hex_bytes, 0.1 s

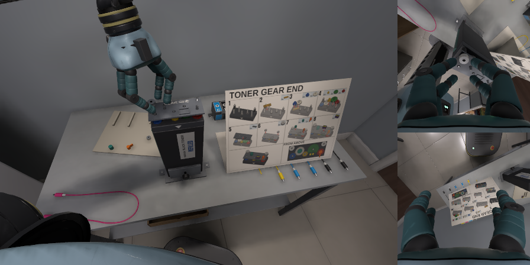R 319 99 162, 0 100 0, -97 0 25, 112, tips 19 -66 131, 19 66 131, -19 66 131, -19 -66 131. L -96 249 278, 18 97 -18, 71 0 71, 23, tips 19 20 131, 19 -20 131, -19 -20 131, -19 19 131. Base. Camera 595, 0 79 61, 100 0 0

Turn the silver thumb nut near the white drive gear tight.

80080080080080080000080080080080080080080080080080080080080682A7FE74B804550CB5800800800800800800800800800800800800800800800
